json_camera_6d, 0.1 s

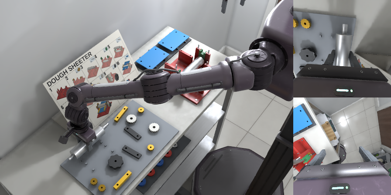R 429 -453 1646, 1 63 77, 86 -40 32, 110. L -247 189 1325, -1 64 77, -77 -49 40, 43. Base. Camera 1206, 0 -63 -77
{"right": {"position": [0.429, -0.453, 1.646], "rotation": [-0.515, -0.661, 0.546, 0.857, -0.404, 0.319], "gripper": 0.110}, "left": {"position": [-0.247, 0.189, 1.325], "rotation": [-0.635, 0.589, -0.500, -0.772, -0.491, 0.403], "gripper": 0.043}, "base": [0.000, 0.000, 0.000]}

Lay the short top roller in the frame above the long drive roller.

{"right": {"position": [0.431, -0.453, 1.645], "rotation": [-0.514, -0.662, 0.546, 0.858, -0.402, 0.320], "gripper": 0.110}, "left": {"position": [-0.218, 0.150, 1.314], "rotation": [-0.642, 0.593, -0.486, -0.767, -0.495, 0.409], "gripper": 0.034}, "base": [0.000, 0.000, 0.000]}
